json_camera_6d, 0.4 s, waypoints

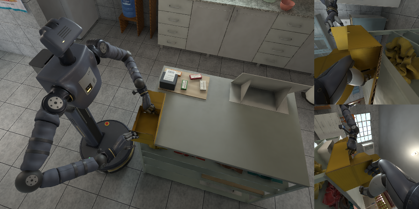R -134 215 1088, 81 10 58, 17 -98 -7, 46, tips 15 16 124, 21 78 126, 4 77 125, -13 78 122, -28 80 109. L -14 47 1299, 74 53 40, 27 -79 55, 0, tips 16 -41 124, 24 -53 125, 7 -53 124, -10 -43 56, -22 -42 51. Base. Camera 2002, 1 -56 -83
{"right": {"position": [-0.134, 0.215, 1.088], "rotation": [-0.566, -0.156, 0.809, 0.169, -0.983, -0.071], "gripper": 0.046, "thumb": [0.015, 0.016, 0.124], "index": [0.021, 0.078, 0.126], "middle": [0.004, 0.077, 0.125], "ring": [-0.013, 0.078, 0.122], "little": [-0.028, 0.080, 0.109]}, "left": {"position": [-0.014, 0.047, 1.299], "rotation": [-0.610, 0.299, 0.734, 0.272, -0.790, 0.549], "gripper": 0.000, "thumb": [0.016, -0.041, 0.124], "index": [0.024, -0.053, 0.125], "middle": [0.007, -0.053, 0.124], "ring": [-0.010, -0.043, 0.056], "little": [-0.022, -0.042, 0.051]}, "base": [0.000, 0.000, 0.000]}

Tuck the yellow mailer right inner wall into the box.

{"right": {"position": [-0.118, 0.189, 1.109], "rotation": [-0.607, -0.157, 0.779, 0.171, -0.983, -0.065], "gripper": 0.047, "thumb": [0.015, 0.016, 0.125], "index": [0.021, 0.078, 0.125], "middle": [0.004, 0.077, 0.126], "ring": [-0.013, 0.078, 0.122], "little": [-0.028, 0.080, 0.109]}, "left": {"position": [-0.013, 0.049, 1.304], "rotation": [-0.600, 0.301, 0.741, 0.273, -0.794, 0.543], "gripper": 0.000, "thumb": [0.022, -0.071, 0.109], "index": [0.019, -0.034, 0.116], "middle": [0.005, -0.043, 0.119], "ring": [-0.011, -0.044, 0.055], "little": [-0.022, -0.042, 0.051]}, "base": [0.000, 0.000, 0.000]}
